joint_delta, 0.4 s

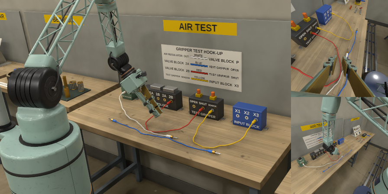R joints -19 54 117 108 -37 -15, 712 23 119, 13 -56 -82, -97 -22 0, 25. Torso joints 321. Base. Camera -595 -1039 909, 70 60 -38, 62 -78 -10

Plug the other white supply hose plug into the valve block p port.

R552521513498500547500 B500500500
